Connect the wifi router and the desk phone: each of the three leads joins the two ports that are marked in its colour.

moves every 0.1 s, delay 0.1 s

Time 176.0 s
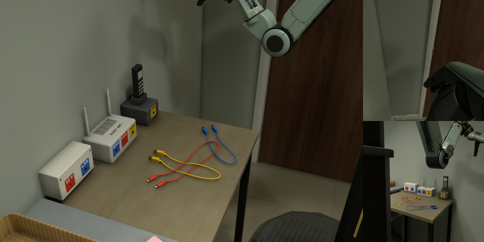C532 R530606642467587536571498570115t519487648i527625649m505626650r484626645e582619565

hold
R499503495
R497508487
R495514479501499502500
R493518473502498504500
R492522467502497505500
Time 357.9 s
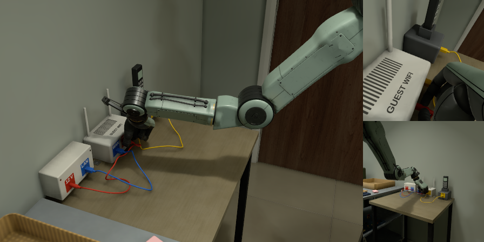C532 R456700530465594497539517590000t520543629i525565632m508554576r487552567e552641492

R498500500t500499500i499500500
R500500499i496501499
R501501498t501499500i499501499
Rt500499500
R503497499t500495499i499505499m500500501r500500501
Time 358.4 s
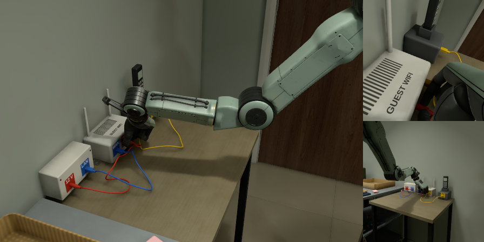C532 R456700530465594497539517591000t521541629i525567632m508554576r487552567e553642491

R505493499t501491500i498511498m500499506r500498506
R507489499t501490500i498513498m500498509r500497509
R508487499t501490501i498511499m500498509r500498509
R511484499t501490501i499511500m500500507r500499506
R512481498t500490503i499510500m500501505r500500504
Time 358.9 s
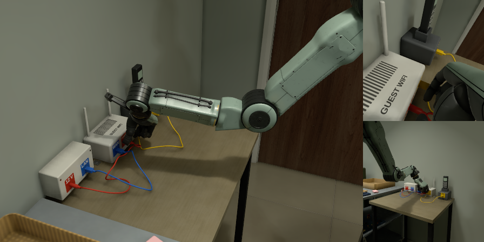C532 R458696530465594497539517591017t521530629i523580630m508552584r487549575e555644491

R511482497t496490509i498510505
R510483497t496490514i497509511
R512483496501500500500t499491514i498508514r500500501
R516481494503500501500t501489510i499509514
R521477490506500504500t502490505i500506508
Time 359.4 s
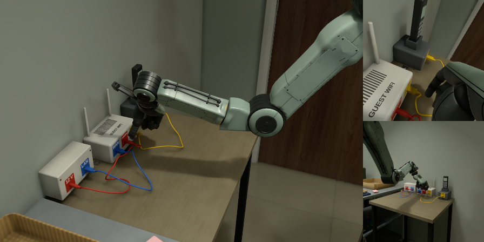C532 R464687528465594497539517591039t518516641i520595639m508553589r487549579e560648490

R526476487509499506500t502490502i500510504
R530475485511499507500t502490501i500511501
R531476485512500508500t502488500i500513500
R527481488510501508500t499488500i500511500
R521487491508501507500t498489499i500510499
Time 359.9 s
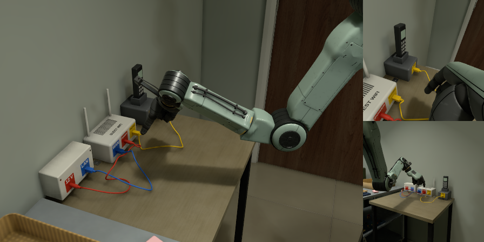C532 R479672522454588513536505593066t522498649i519613650m508553589r487549580e577656484

R515493493506500505500i501507499
R511497494503500503500i500504499
R506499497
hold
hold
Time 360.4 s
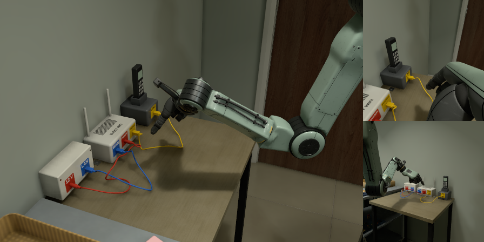C532 R487668518447582521537500593082t520487648i519624649m508553589r487549580e587660482

hold
hold
hold
hold
hold
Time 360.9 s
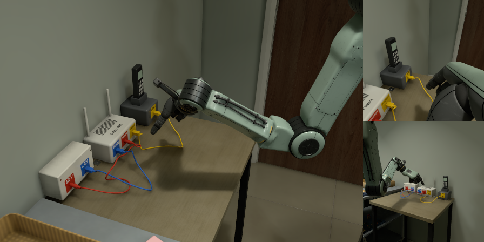C532 R487668519447582521537500593083t520487648i519625648m508553589r487549580e586660482

hold
hold
hold
hold
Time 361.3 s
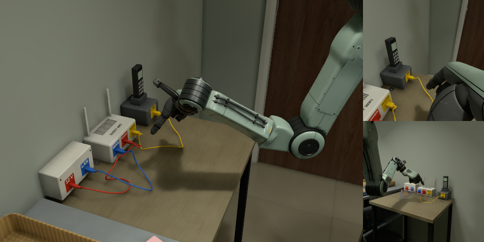C532 R487668519447582521537500593083t520487648i519625648m508553589r487549580e586660482

hold
hold
hold
hold
hold
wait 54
done
